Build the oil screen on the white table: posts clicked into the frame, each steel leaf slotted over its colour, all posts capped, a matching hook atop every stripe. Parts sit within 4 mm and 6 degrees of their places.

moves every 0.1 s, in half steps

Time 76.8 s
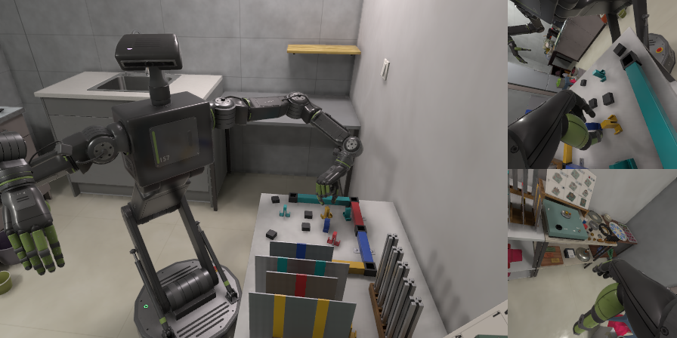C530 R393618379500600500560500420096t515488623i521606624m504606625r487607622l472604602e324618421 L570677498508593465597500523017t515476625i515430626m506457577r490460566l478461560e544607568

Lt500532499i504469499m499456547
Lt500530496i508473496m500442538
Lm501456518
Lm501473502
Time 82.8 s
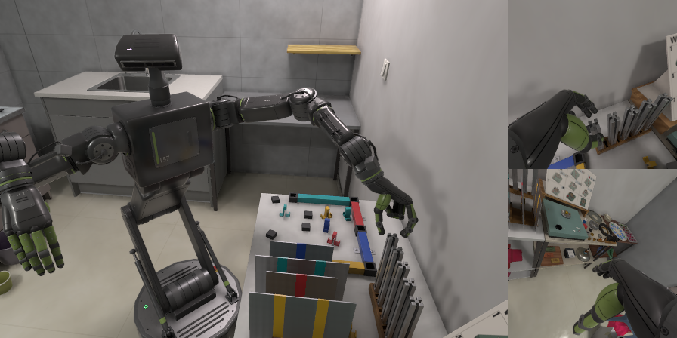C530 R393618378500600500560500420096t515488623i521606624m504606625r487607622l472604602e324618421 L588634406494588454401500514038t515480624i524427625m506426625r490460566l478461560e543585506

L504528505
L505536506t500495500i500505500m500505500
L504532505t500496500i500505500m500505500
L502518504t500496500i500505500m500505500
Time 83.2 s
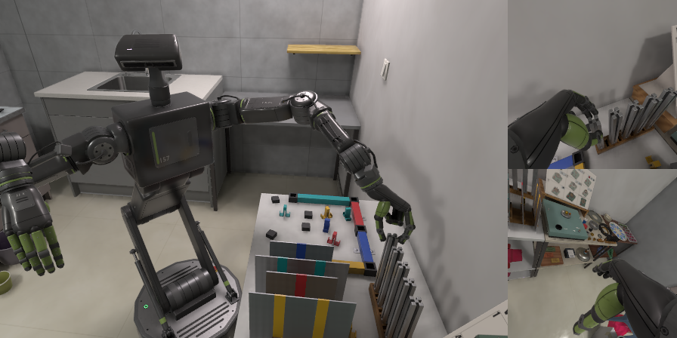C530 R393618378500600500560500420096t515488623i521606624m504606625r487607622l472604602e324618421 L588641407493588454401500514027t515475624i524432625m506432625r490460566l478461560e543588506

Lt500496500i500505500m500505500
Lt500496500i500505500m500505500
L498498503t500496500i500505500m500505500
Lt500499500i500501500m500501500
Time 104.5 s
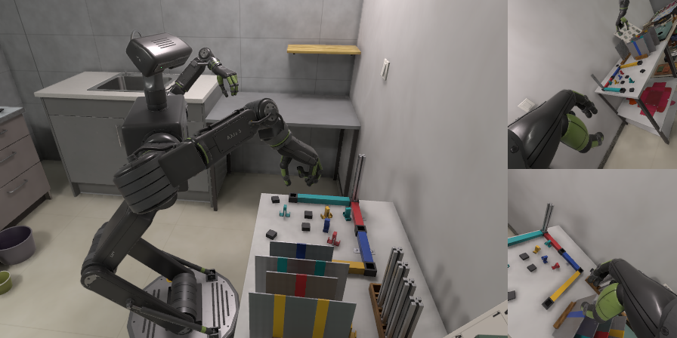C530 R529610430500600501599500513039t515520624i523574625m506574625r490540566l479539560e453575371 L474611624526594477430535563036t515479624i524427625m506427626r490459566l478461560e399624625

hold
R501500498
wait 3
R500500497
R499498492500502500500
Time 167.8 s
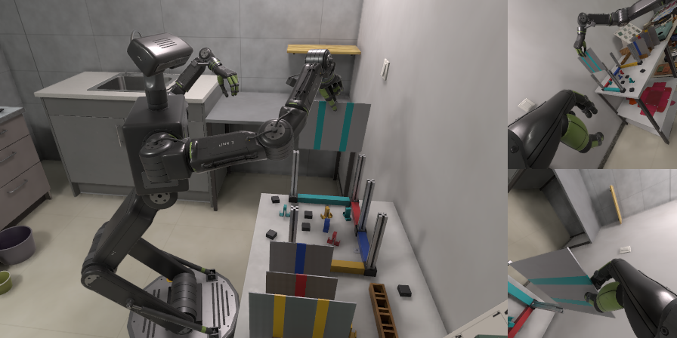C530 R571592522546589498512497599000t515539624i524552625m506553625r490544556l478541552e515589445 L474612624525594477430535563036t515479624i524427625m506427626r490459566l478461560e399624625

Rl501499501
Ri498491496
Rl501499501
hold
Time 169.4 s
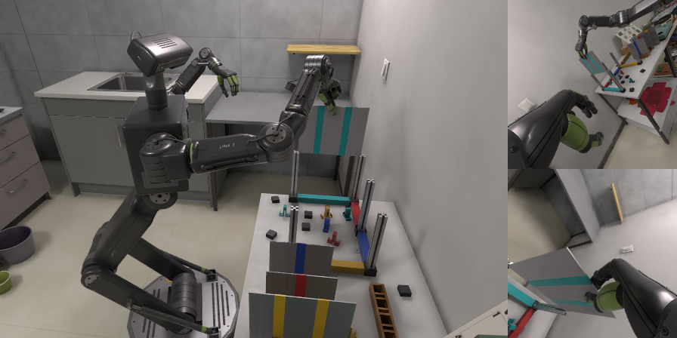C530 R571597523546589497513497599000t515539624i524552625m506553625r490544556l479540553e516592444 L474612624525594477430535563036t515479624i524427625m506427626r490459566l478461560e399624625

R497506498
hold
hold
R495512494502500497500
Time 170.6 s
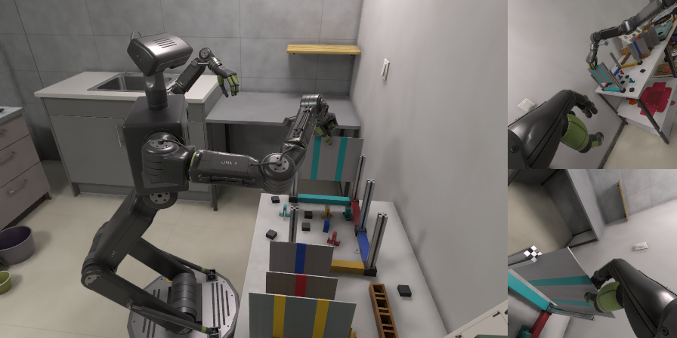C530 R570627522548588499513495599000t515539624i524552625m506553625r490544556l479540553e516611435 L474612624525594477430535563036t515479624i524427625m506427626r490459566l478461560e399624625

R500576497
R498566499
R496554499
R497536498
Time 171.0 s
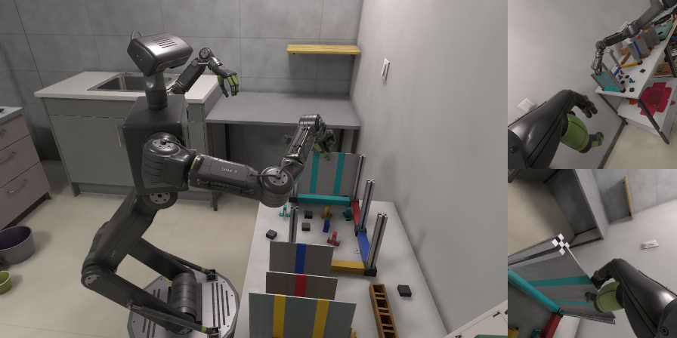C530 R571643522548588499513495599000t515539624i524552625m506553625r490544556l479540553e514620434 L474612624525594477430535563036t515479624i524427625m506427626r490459566l478461560e399624625

R498520496
R498508496
hold
hold
Rt501512496i498493497m499494497l500499501
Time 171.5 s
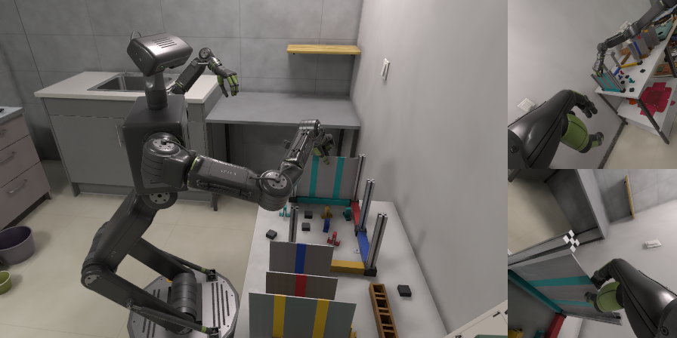C530 R571646522548588499513494599000t515539624i524552625m506553625r490544556l479539553e514621433 L474612624526594477430535563036t515479624i524427625m506427626r490459566l478461560e399624625

R498498499t500504499i499498499m500498499
R498496499t500499500i500501500m500501500l500501500
R500492497t500497500i500503500m500503500l500501500
R500478497t500495500i500505500m500505500
R498458499t500491500i500510500m500510500r500498503l500500502
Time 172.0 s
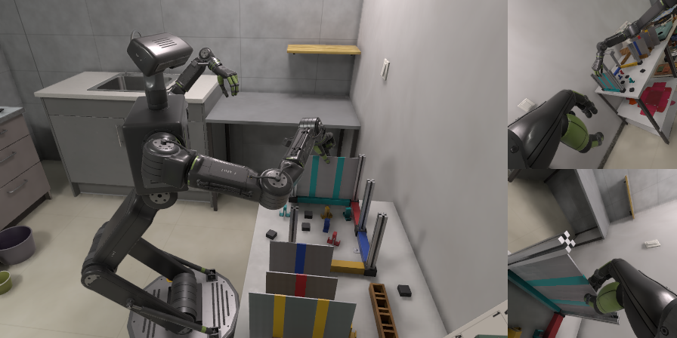C530 R571643522548588498513495599006t515535624i524556625m506556625r490544556l478540553e514621433 L474612624525594477430535563036t515479624i524427625m506427626r490459566l478461560e399624625

R495446496502500501500t500494500i500508500m500508500r500499503
R492444487503500502500t500497500m500505500r500499505e504468491
R483444467507500508500m500501500r500499503l501500502
R471448443510500513500r500497504
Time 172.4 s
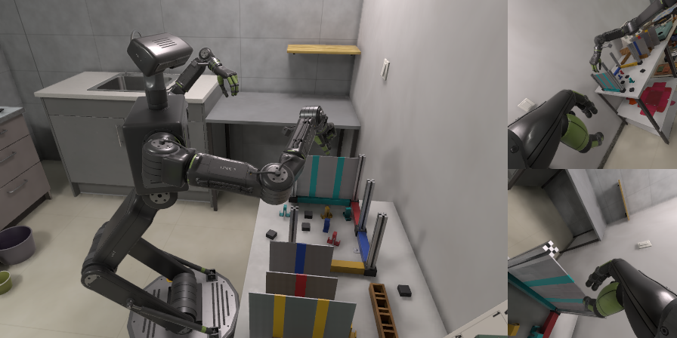C530 R568631518544590502513492599017t515531624i524563625m506563625r490542561l478540556e515615431 L474612624525594477430535563036t515479624i524427625m506427626r490459566l478461560e399624625

R461454423512500514500r500498504
R456460412514500515500r500499505l500500502
R452464408515500516500
R450466407514498518500l500500502
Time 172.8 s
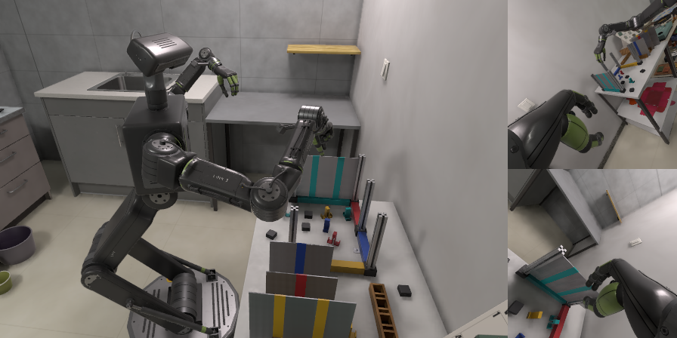C530 R558623500534593511514483597017t515531624i524563625m506563625r490540566l478540558e510615414 L474611624526594477430535563036t515479624i524427625m506427626r490459566l478461560e399624625

R450466407514498518500
R452466408514500518500
R453466407512500517500l501500501
R451468405512498517500
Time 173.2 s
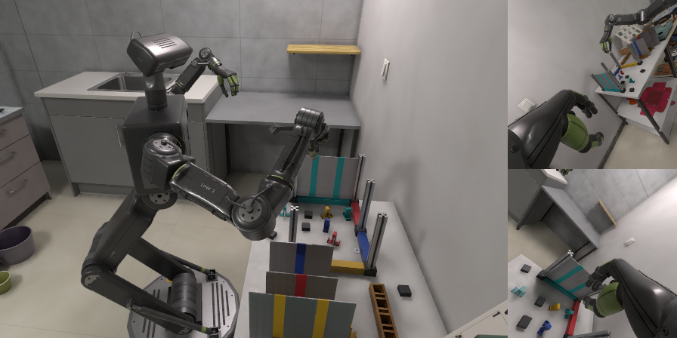C530 R548616481523595521516475596017t515531624i524563625m506563625r490540566l479540559e500616397 L474612624526594477430535563036t515479624i524427625m506427626r490459566l478461560e399624625

R451468405515498516500e442492431
R451468405514500518500
R454472412512500517500
R459480421512498514500
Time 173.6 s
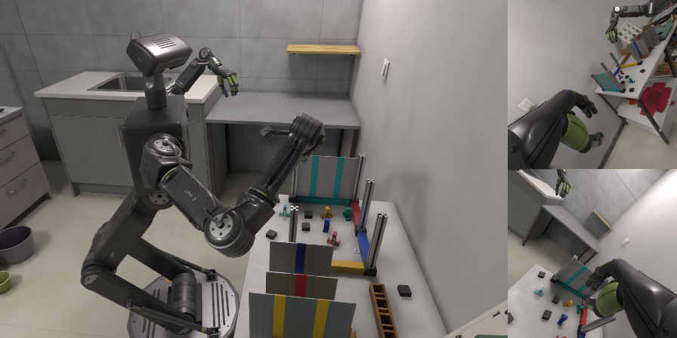C530 R537610462512595530519468593017t515531624i524563625m506563625r490540566l479540559e487614383 L474611624526594477430535563036t515479624i524427625m506427626r490459566l478461560e399624625

R472492441509498512500
R482502461506500509500
R492504481
R498502493
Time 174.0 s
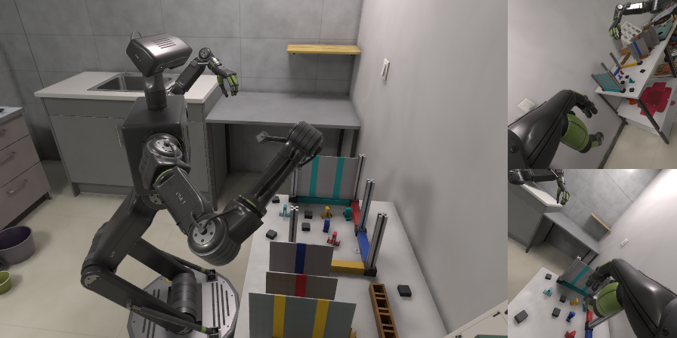C530 R533610455507594534520466592017t515531624i524563625m506563625r490540566l479540559e480614378 L474611624526594477430535563036t515479624i524427625m506427626r490459566l478461560e399624625

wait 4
R500500500
hold
R501500498
hold
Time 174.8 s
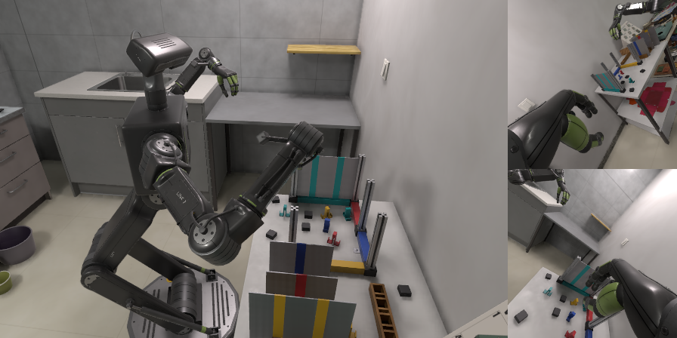C530 R534610456507594533520466592017t515531624i524563625m506563625r490540566l479540559e480614378 L474612624526594477430535563036t515479624i524427625m506427626r490459566l478461560e399624625

hold
hold
B500496496
B498485483
B495471464
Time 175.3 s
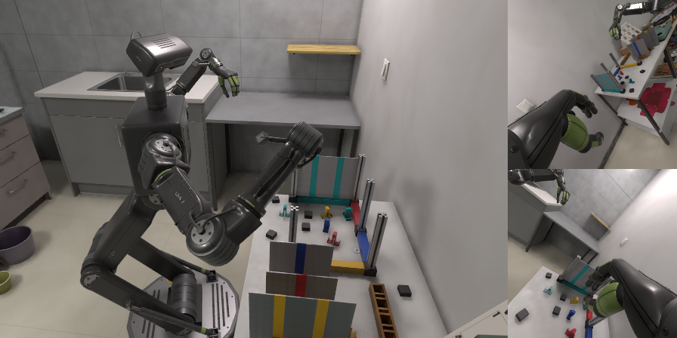C530 R533610453508594533522466592017t515531624i524563625m506563625r490540566l479540559e478614374 L477612622525594476431535564036t515479624i524427625m506427626r490459566l478461560e401624623

B493458448
B492451439
B492450439
B492456446
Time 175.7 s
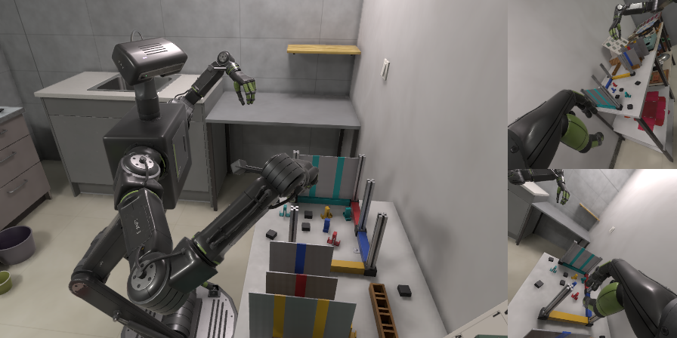C530 R523611411513594532537465586017t515531624i524563625m506563625r490540566l479540559e455614346 L496611588521594473443534575036t515479624i524427625m506427626r490459566l478461560e422624605

R496496515 B494468460
B497484479
B500492488
B502486481
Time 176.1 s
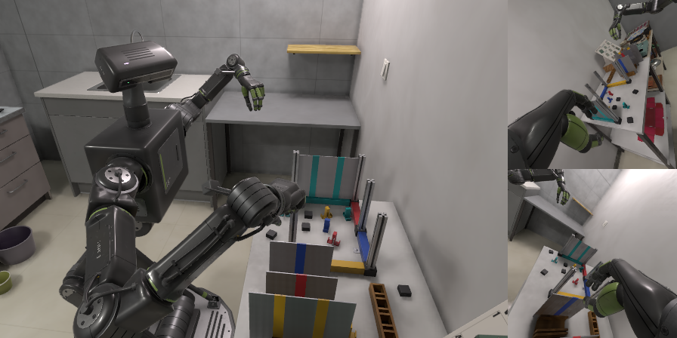C530 R514611395516594531544466583017t515531624i524563625m506563625r490540566l479540559e443614334 L502611573519594471450535579036t515479624i524427625m506427626r490459566l478461560e430624595

B504471463
B505457447
B505449439
B504449439
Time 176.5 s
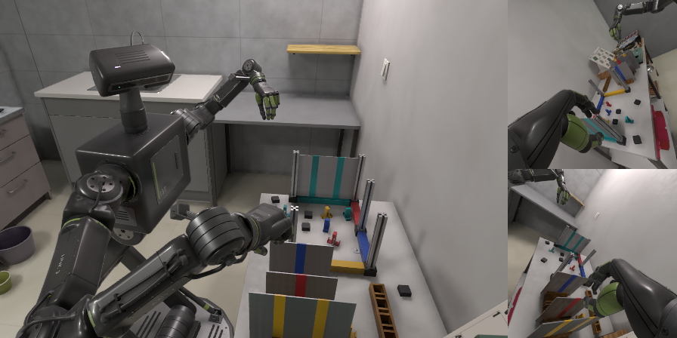C530 R504611365520594528555466576017t515531624i524563625m506563625r490540566l479540559e422614316 L516611543514594469461534585036t515479624i524427625m506427626r490459566l478461560e448624576

B504456448
B503469462
B501485481
hold
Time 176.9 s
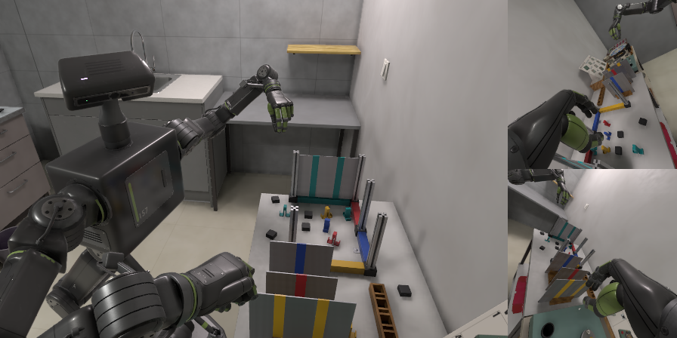C530 R490611340523594526564465569017t515531624i524563625m506563625r490540566l479540559e405614302 L523611516510594468472534590036t515479624i524427625m506427626r490459566l478461560e459624557

hold
hold
hold
hold
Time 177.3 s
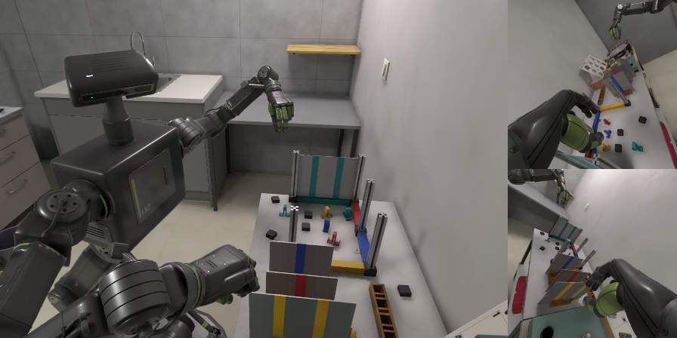C530 R491610343523594525564466569017t515531624i524563625m506563625r490540566l479540559e405614302 L524612519510594467471535589036t515479624i524427625m506427626r490459566l478461560e459624558

hold
hold
hold
L499500484500502500500t500498500i500502500m500503500
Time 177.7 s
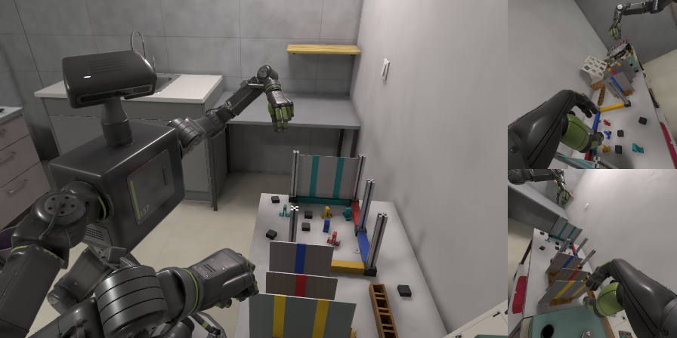C530 R490611342523594525564466569017t515531624i524563625m506563625r490540566l479540559e405614302 L524611518510594467471535589036t515479624i524427625m506427626r490459566l478461560e459624557

L499500462503502500500t500495500i500505500m500506500
L500504437504504501500
L500508417504506501500t500496500i500505500m500506500
L501512403506508499500t500496500i500504500
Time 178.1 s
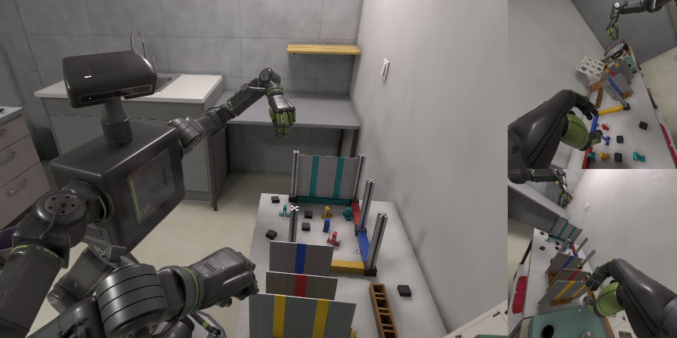C530 R490611342523594525564466569017t515531624i524563625m506563625r490540566l479540559e405614302 L524613506509595469474532591026t515474624i524432625m506433626r490459566l478461560e460622558

L501514396506508499500i500501500m500502499e524478498
L501516393506508499500t501490498i500505499m500505498r500500498l501499498
L499516392506508499500t500497499i500502499m500502499r500501500l501500500
L499518392507508500500t501492498i499505499m500505499r500500498l501499498
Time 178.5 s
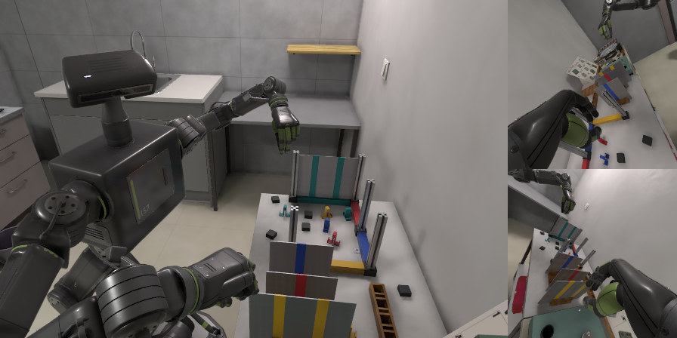C530 R490611342523594525564466569017t515531624i524563625m506563625r490540566l479540559e405614302 L524617484507596474480527594014t516467623i524437625m506438624r490460565l479461559e466614557

L501516393506508499500t499504501i500499501m500497501r500500501l500500501
L501516393504508501500m500497501
L503518394504508501500
L501518393506508499500
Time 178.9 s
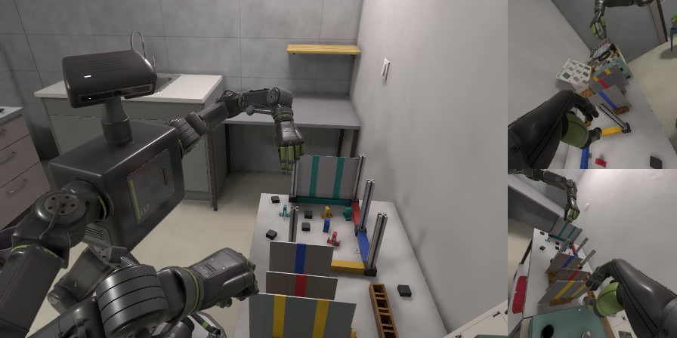C530 R490611342523594525564466569017t515531624i524563625m506563625r490540566l479540559e405614302 L524621461504597478486522596019t515470624i523436626m506436625r490460566l479461559e478600553

L501518393506508499500e570422448
L501518393506508499500e571422436
L503516394507506498500
L501516393506508499500
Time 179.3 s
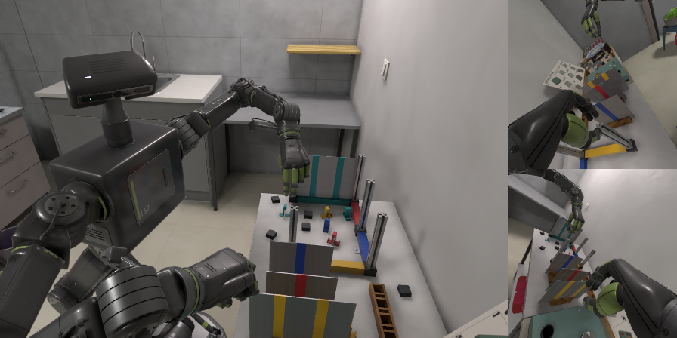C530 R491611342523594525564466569017t515531624i524563625m506563625r490540566l479540559e405614302 L525626438503599484491517598020t515471624i523436626m506436625r490460566l479461559e494584540

L501516393506508499500
L501516393506508499500e560450395
L501514393506508499500
L500514394506508499500
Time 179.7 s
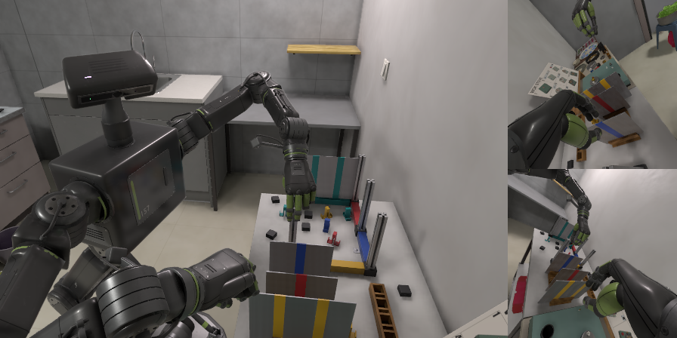C530 R491611342523594525564466569017t515531624i524563625m506563625r490540566l479540559e405614302 L525630416502599489498511599020t515471624i523436626m506436625r490460566l479461559e507574518

L498514393507510498500
L498514393508510499500e532488379
L500514394507508500500e523494380
L499516396506508499500e518508380
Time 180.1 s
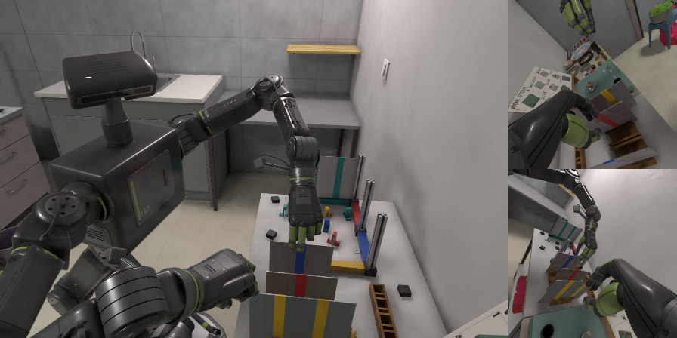C530 R490611342523594525564466569017t515531624i524563625m506563625r490540566l479540559e405614302 L525634392501600495505505600020t515471624i523436626m506436625r490460566l479461559e514572492

L497520398506510499500e513518384
L499524406507510500500
L500524417506508499500
L499526442504506498500
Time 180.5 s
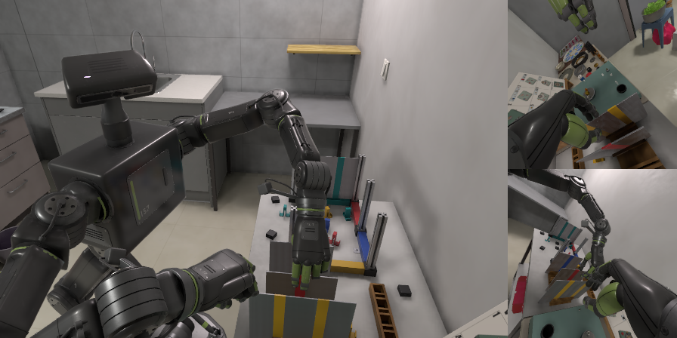C530 R490611342523594525564466569017t515531624i524563625m506563625r490540566l479540559e404614302 L525639372500600501512499599020t515471624i523436626m506436625r490460566l479461559e516577469

L498522466503504500500
L498514489
hold
hold
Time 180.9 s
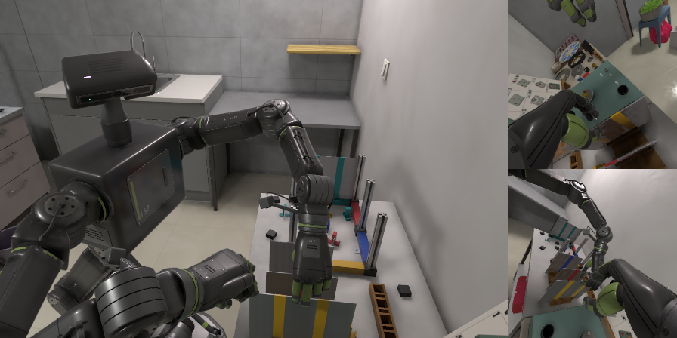C530 R490611342523594525564466569017t515531624i524563625m506563625r490540566l479540559e404614302 L525643367500600502514498599020t515471624i523436626m506436625r490460566l479461559e516580463

R499498502
hold
hold
hold
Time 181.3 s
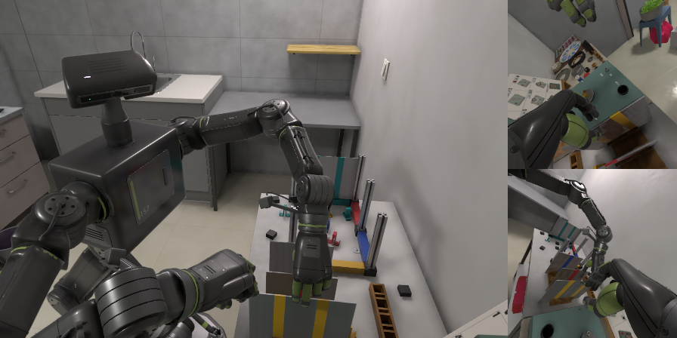C530 R490611342523594525564466569017t515531624i524563625m506563625r490540566l479540559e404614302 L525643367500600502514498599020t515471624i523436626m506436625r490460566l479461559e516580463

L499496504
hold
hold
hold
L500522503t500495500i500506500m500505500
